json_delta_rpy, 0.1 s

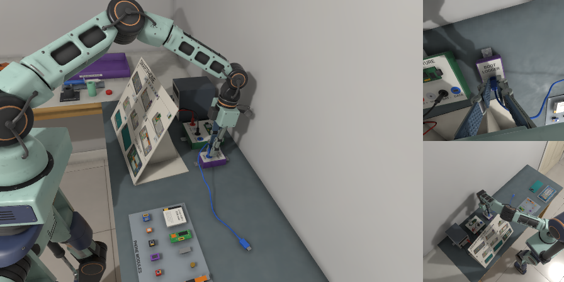R 534 242 60, -18 -5 -98, 23 -97 0, 15. Base. Camera 363 -549 702, 16 78 -60, 99 -14 8

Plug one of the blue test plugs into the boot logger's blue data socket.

{"arm": {"position": {"x": -0.2, "y": -0.1, "z": -1.2}, "grip": 0.00}}
